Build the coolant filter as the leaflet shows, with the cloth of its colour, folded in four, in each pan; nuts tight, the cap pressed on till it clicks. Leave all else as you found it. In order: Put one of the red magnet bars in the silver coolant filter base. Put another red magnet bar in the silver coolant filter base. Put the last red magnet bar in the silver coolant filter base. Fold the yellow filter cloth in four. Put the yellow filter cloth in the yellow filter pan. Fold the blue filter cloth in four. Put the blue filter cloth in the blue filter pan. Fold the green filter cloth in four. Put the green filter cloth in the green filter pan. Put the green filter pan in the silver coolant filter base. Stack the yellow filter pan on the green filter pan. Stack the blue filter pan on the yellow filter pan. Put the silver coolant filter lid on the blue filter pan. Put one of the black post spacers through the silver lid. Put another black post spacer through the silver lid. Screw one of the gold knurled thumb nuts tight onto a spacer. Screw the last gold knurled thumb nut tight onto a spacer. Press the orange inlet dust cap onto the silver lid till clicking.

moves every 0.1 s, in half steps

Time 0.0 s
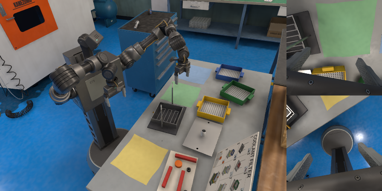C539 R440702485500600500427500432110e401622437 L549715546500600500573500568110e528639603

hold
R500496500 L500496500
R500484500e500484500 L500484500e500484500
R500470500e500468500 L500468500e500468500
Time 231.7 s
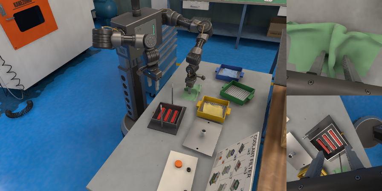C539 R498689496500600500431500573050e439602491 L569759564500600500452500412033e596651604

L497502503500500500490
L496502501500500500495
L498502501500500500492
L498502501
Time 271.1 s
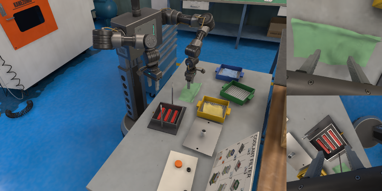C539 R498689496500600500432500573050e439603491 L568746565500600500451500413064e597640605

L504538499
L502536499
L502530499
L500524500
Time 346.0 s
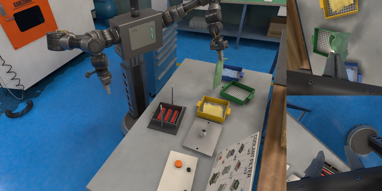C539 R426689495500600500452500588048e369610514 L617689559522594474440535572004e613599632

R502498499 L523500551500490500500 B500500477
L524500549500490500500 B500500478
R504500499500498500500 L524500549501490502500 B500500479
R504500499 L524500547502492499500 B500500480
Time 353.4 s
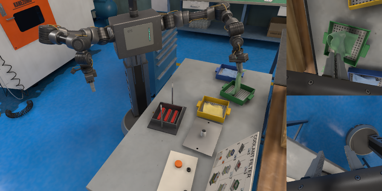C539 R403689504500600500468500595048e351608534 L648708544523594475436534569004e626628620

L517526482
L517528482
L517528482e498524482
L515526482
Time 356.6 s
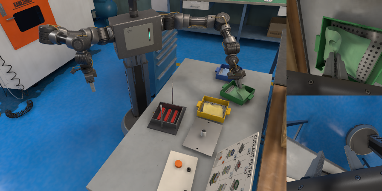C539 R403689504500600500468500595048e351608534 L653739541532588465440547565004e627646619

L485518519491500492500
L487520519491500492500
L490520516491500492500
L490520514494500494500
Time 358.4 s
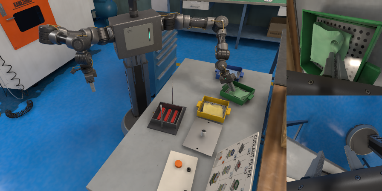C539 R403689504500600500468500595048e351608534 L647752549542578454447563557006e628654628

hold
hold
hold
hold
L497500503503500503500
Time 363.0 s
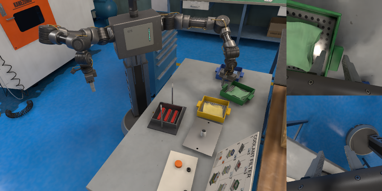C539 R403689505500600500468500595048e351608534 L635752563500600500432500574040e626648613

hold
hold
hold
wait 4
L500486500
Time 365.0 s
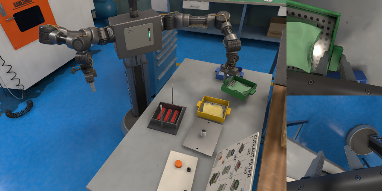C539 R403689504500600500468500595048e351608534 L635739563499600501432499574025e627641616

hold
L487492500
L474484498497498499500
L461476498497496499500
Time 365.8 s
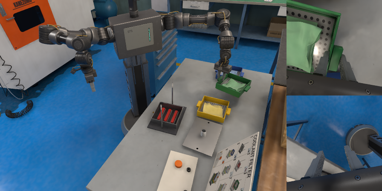C539 R403689504500600500468500595048e351608534 L621732562500600500428500570025e627638617

L413454490500492500500
L410452487500490500500e487472466
L407454484498490501500e482462457
L405454480497490499500e478452450
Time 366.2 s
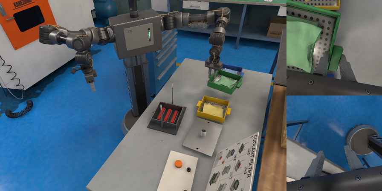C539 R403689504500600500468500595048e351608534 L603722559500600500423500564025e625632611

L407454478497492499500e474456445
L408456475500492500500e467464437
L407458473500492500500e460450435
L410458468498490501500e451446432
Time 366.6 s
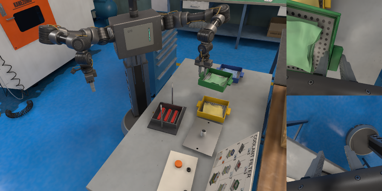C539 R403689505500600500468500595048e351608534 L583714554500600500419500559025e618623598

L409458466497490499500e449454432
L408458462497492499500e446464431
L412462461497492499500e443468434
L417464457500492500500e440470437
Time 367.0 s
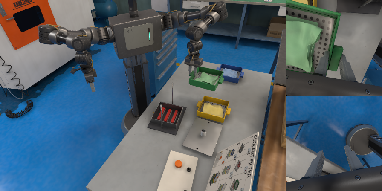C539 R403689504500600500468500595048e351608534 L565706546500600500415500553025e607615584

L420464454500490500500e437472441
L424464453497490499500e434470446
L426466452497492499500e428456454
L426466452497492499500e423456456
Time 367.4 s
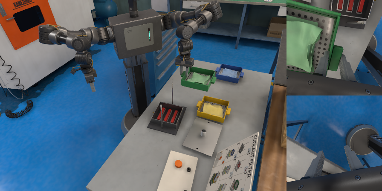C539 R403689504500600500468500595048e351608534 L548699537500600500412500547025e593608573

L427468450497492499500e425470457
L427470448497492499500e426480459
L427474448499492498500e424486459
L425478451499494498500e423490462
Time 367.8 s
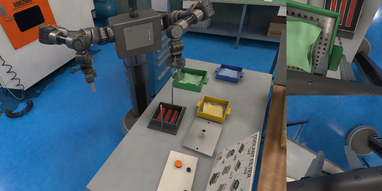C539 R403689504500600500468500595048e351608534 L533693526500600500409500541025e578604564

L424482453497496499500e419494463
L428488458497498499500e424498468
L431494463e428502471
L435500468e429504475
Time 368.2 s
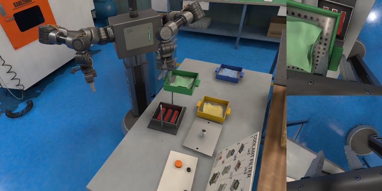C539 R403689504500600500468500595048e351608534 L519691518500600500408500539025e562603557

L436502472e430506478
L435502475e431508480
L436504477e429508483
L436508479e430512485
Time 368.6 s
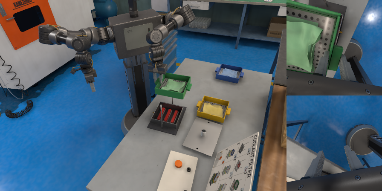C539 R403689504500600500468500595048e351608534 L506692512500600500408500539025e548605552

L441518481e434518485
L463536489e460526486
L486552496e485532486
L502562499
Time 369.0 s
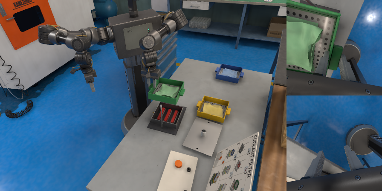C539 R402689504500600500468500595048e351608534 L495699508500600500408500540025e540611549

L505564503
L503564503
L501564502e500552485
L500562500
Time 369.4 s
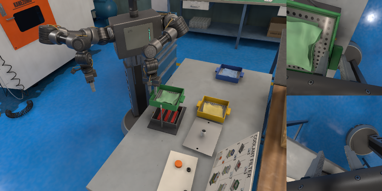C539 R403689504500600500468500595048e351608534 L496713508499600500408500540025e540621546

L500562500
L502562499
L503562501
L501554502
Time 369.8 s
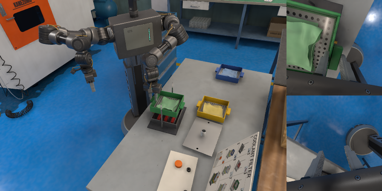C539 R403689504500600500468500595048e351608534 L496727508499600500408500540025e540631544

L499546503
L500534500
L500524500
hold
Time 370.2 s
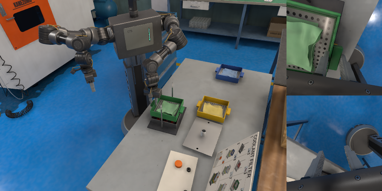C539 R403689504500600500468500595048e351608534 L496735508499600500408500540025e539637544

hold
hold
L503498501
L502500499
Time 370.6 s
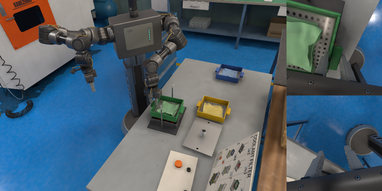C539 R403689504500600500468500595048e351608534 L496735508500600500408500539025e539637544

L502506499
L502514499
L503516501
L501512502
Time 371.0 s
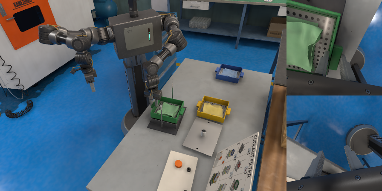C539 R403689504500600500468500595048e351608534 L496738508499600500408500539025e538639543

L500508500
L500508500
L500508500
L500506500
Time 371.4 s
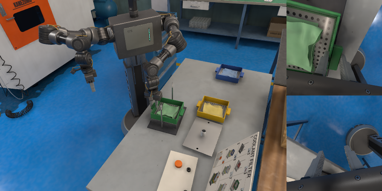C539 R403689504500600500468500595048e351608534 L496741508500600500408500539025e538641543

L500504500
hold
hold
hold
L501504502500498500510
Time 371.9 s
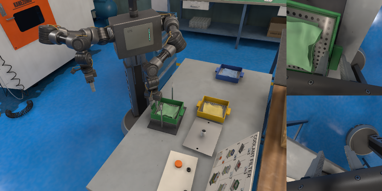C539 R403689505500600500468500595048e351608534 L496741508500600500408500540025e537641543

hold
L501504502500500500500
L500502500
hold
hold
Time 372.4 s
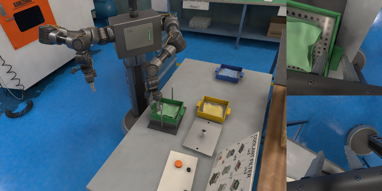C539 R403689504500600500468500595048e351608534 L496741508500600500408500539035e537642543

hold
L500480500
L500462500
L500444500
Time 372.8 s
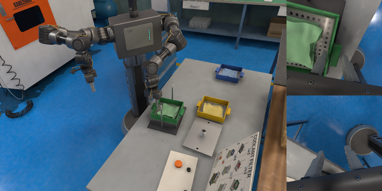C539 R403689504500600500468500595048e351608534 L496737508500600500408500539035e538639543

L503434501
L504426501
L509420501
L518414503
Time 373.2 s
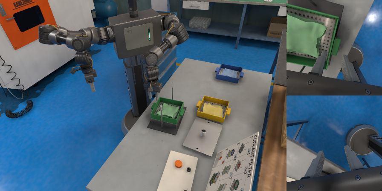C539 R403689504500600500468500595048e351608534 L497723508500600500408500539035e541628545

L533408506e533428519
L549412509
L563422511
L579448517
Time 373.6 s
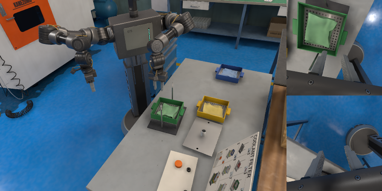C539 R403689505500600500468500595048e351608534 L506705510500600499408500539035e550615549

L593472521
L600490524
L603496526
L602498524
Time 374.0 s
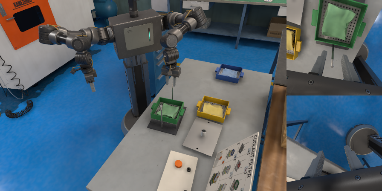C539 R403689504500600500468500595048e351608534 L529701515500600500408500539035e568611556

L600498522
L600502516e569496539
L602510509e562500537
L601524501500504500500e554510531
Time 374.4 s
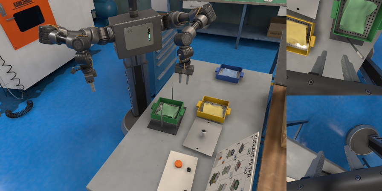C539 R403689505500600500468500595048e351608534 L550702518500600500408500539035e583611564

L596538498500506500500
L591550494500506500500
L584558492500506500500
L573568493499506498500
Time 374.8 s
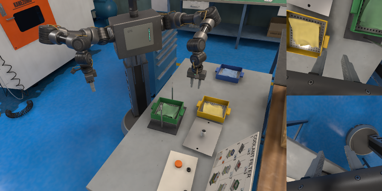C539 R403689505500600500468500595048e351608534 L568713517499600500410499544035e592617568

L561572495499506498500
L541570497
L521564501
L508560504
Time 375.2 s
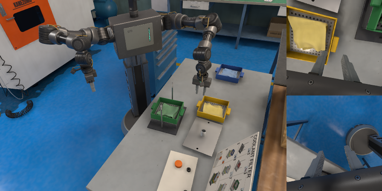C539 R403689504500600500468500595048e351608534 L576726517500600500411500546035e595627568

L501558504e507552496
L501558502
L503558501
L501550502
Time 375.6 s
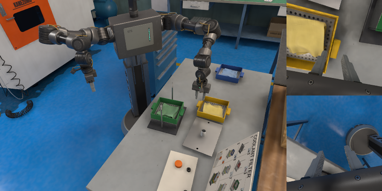C539 R403689504500600500468500595048e351608534 L576739517500600500411500546035e596637566

L501536502
L498518501
L498506501
hold
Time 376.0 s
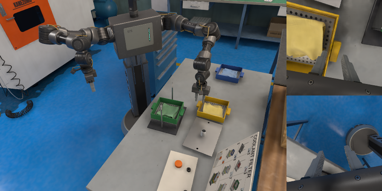C539 R403689505500600500468500595048e351608534 L576743518500600500411500546035e596640566

hold
L500512500
L502524499
L502530499
L500530500
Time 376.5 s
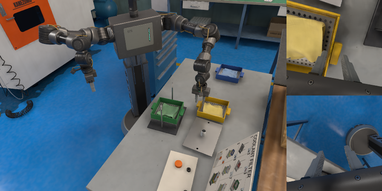C539 R403689505500600500468500595048e351608534 L576746518500600500411500546035e595643565

L498530501
L500524500
L500514500
L500504500
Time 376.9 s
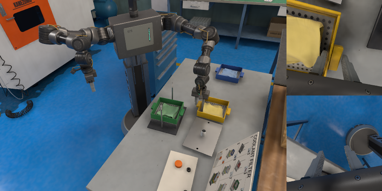C539 R403689504500600500468500595048e351608534 L576752518500600500411500546035e594646564

L500500500
hold
L500500500500500500464
hold
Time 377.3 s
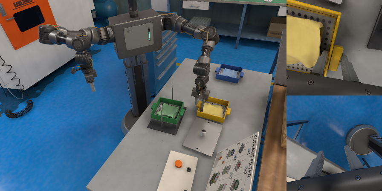C539 R403689505500600500468500595048e351608534 L576752517500600500411500546026e594647564

hold
hold
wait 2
L500484500
L500468500
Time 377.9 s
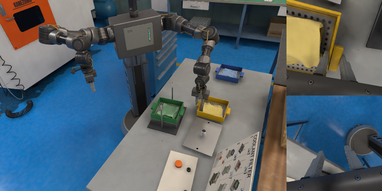C539 R403689504500600500468500595048e351608534 L576750517499600500411499546025e594646564

L502454499
L501446502
L499438503
L494436506
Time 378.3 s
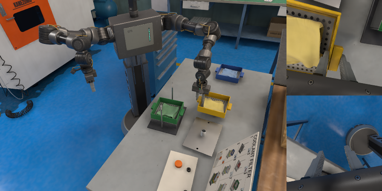C539 R403689504500600500468500595048e351608534 L576739518499600500411499546025e596639566

L486434515
L479432526
L472432536499498498500
L465434543e511448522
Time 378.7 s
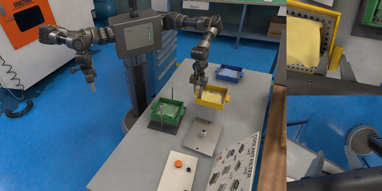C539 R403689504500600500468500595048e351608534 L571726524500600500411500545025e599630570

L462438544500498500500
L460440546
L460442546500498500500
L460442545499498498500
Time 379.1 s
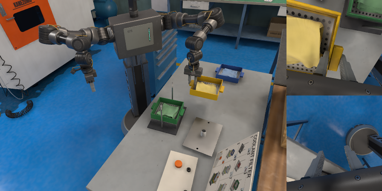C539 R403689504500600500468500595048e351608534 L563714533499600500410499543025e601621574

L459440536499498498500
L457438524499498498500
L451442503502498499500
L444450484500498500500
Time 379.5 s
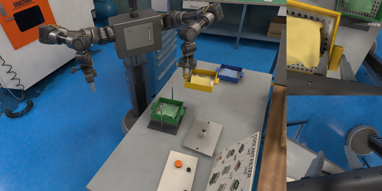C539 R403689505500600500468500595048e351608534 L554702536499600501409499542025e598613575

L440458469499498498500e443460468
L438464463499498498500e431450468
L437468461e429458468
L437470460e433474467
